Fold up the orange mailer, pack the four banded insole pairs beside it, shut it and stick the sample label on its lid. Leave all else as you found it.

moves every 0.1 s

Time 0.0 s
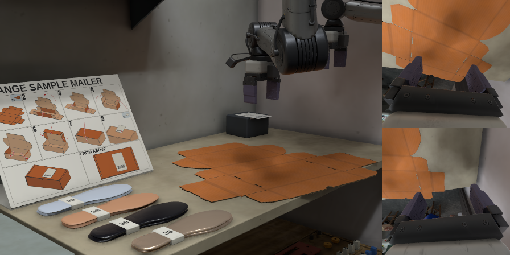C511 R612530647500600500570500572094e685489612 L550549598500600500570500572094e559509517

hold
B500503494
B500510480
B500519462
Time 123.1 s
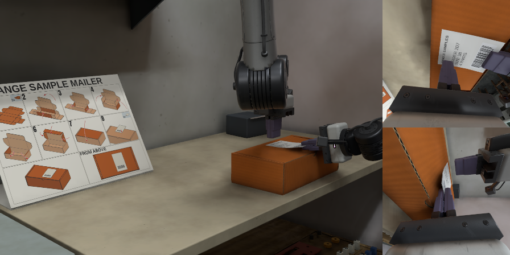C511 R575574567428521566485402514000e671517561 L557571578502600499573498432000e537526499

L512517513
L504516504
R499499500500500500512 L501509501
R499498500
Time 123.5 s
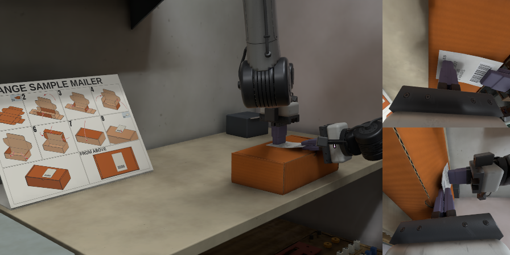C511 R575574568428521566485402514000e671517561 L560576581502600499573498432000e539526503

R500497500
L500502499500499500500
R500499499 Le504500498
hold
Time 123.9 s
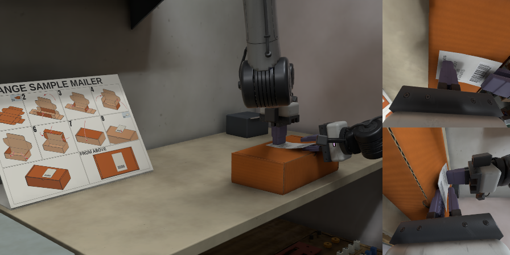C511 R575573568428521566485402514012e671516561 L560576581502600499574498433000e540526502

R502499498
R508499492
R517498488499500499500
R529494494497500496500
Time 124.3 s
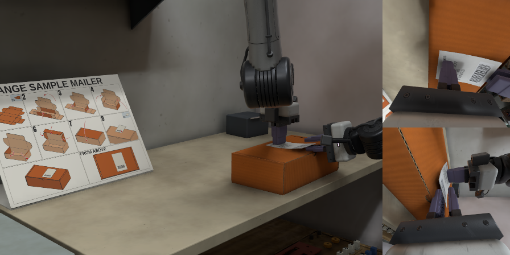C511 R578573565428521566484402515012e673515560 L560576581502600499574498433000e540526502

R538489509494501493538e536479514
R543487529490501489500
R541485541486500485500 L501501498
R539484546484500484500 L508496492
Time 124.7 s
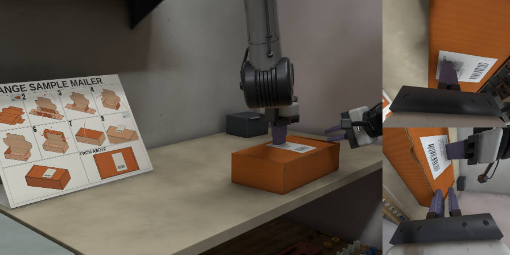C511 R594568575433541562470409527016e690504569 L560576581502600500574498433000e540526502

R536484543484500484500e533461544 L515492485
R532488536484500484500 L518497481
R524492528486500485500 L515506485
R513496515491500490500 L509509491
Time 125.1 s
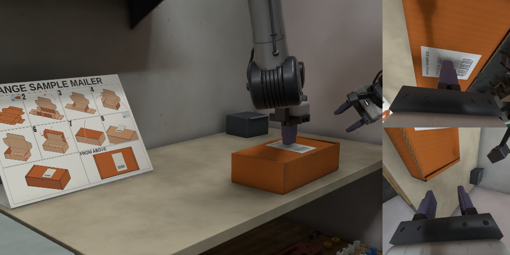C511 R607562590445567550451426545050e700490586 L567576575502600499574498433000e543525497

L503507496
R500501499499500499500
L501502497
R500500500 L507497491
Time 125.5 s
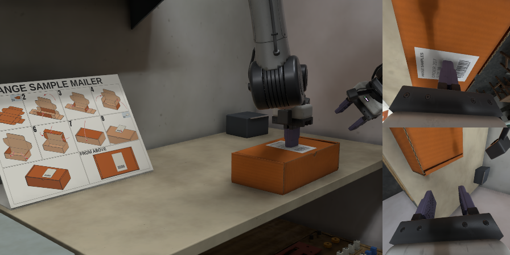C511 R608562591448571548448429548050e700488588 L568577575502600500574498433000e544525496

L514492484
L518496482
L516505486
L509509492
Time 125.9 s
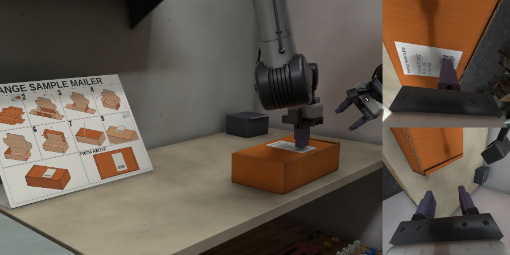C511 R608562591448571548448429548050e700488588 L574576568502600499574498433000e547524492

L504507497
hold
hold
hold
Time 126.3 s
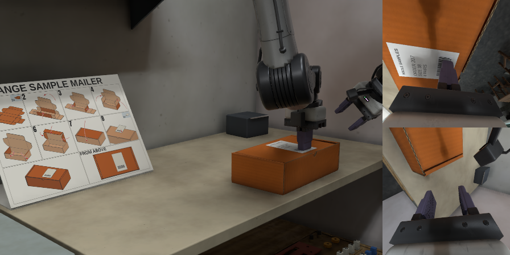C511 R608562591448571548448429548050e700488588 L575577568502600499574498433000e547524491

R497498504499500499520 L499488498
R493495509497500498500 L496474495
R489492514497500497500 L483467484
R487491516497500497500 L469470472500500500540
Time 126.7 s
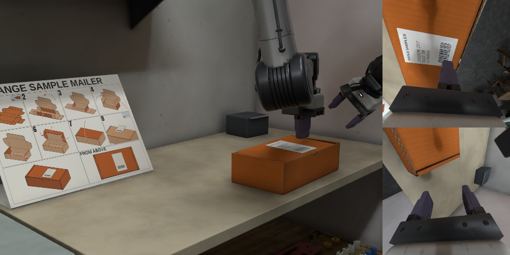C511 R605560596450574546445433550068e699489591 L571567564502600500574498433000e546524488

R485491516497500497500 L459475461500500500540
R485490517497500497500 L456479459500500500540
R486490518498500497500 L456481459500500500540
R486490518498500497500 L457482459499500500540
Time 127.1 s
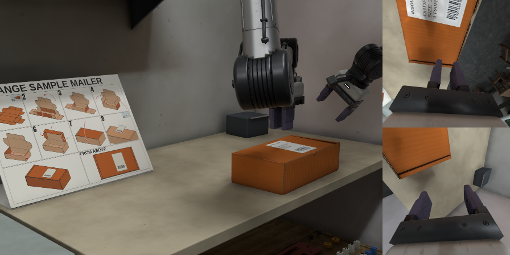C511 R599556602453578543443437552070e696490597 L554558547503600500574498433026e534521470

R487491516497500497500 L460483462499500500540e471484461
R488492514497500497500 L465485468500501501540
R492494511497500497500 L474489476
R494496507497500497500 L481493483
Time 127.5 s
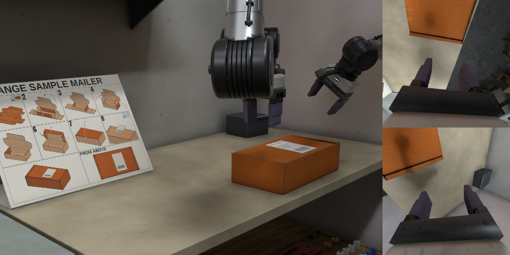C511 R595553607457581539440442555070e692491602 L541553534502600500573498432062e523515456

L490496491
hold
hold
hold
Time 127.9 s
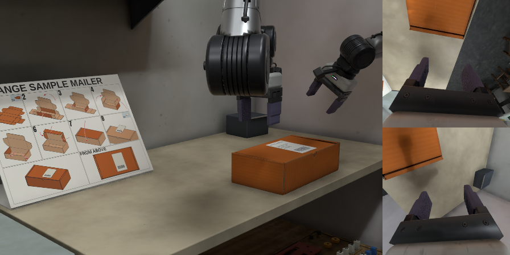C511 R594553608458582538439443555070e691491603 L540552533502600500573498432070e520513453

hold
hold
R500500500
hold
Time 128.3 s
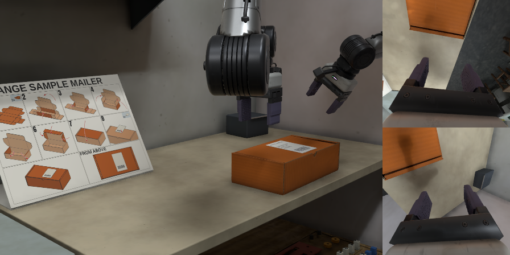C511 R594553608458582538439443555070e691491603 L540552533502600500573498432070e520513454

hold
hold
hold
hold
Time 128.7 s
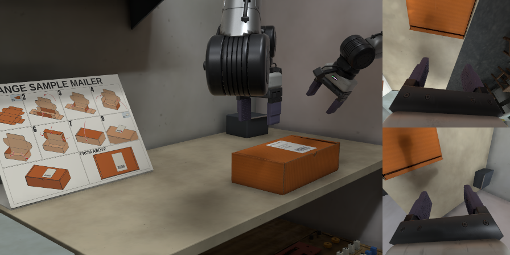C511 R594553608458582538439443555070e691491603 L540552533502600500573498432070e520513454

done
